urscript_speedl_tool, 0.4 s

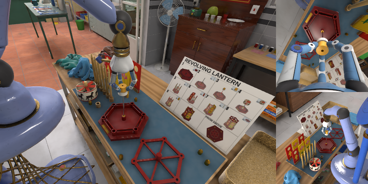R -53 367 498, -1 100 0, 66 0 75, 28, tips 0 -21 146, 20 11 146, -19 11 146. Base. Camera 1396, 2 62 79, 100 -4 0

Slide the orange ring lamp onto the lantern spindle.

speedl(in_tool([-0.002, 0.002, 0.116, 0.00, 0.00, 0.00]), a=5)
rq_move(230)
set_thumb([0.000, -0.008, 0.006])
set_index([0.010, 0.006, 0.005])
set_middle([-0.009, 0.007, 0.006])
set_base([0.000, 0.000, 0.000])
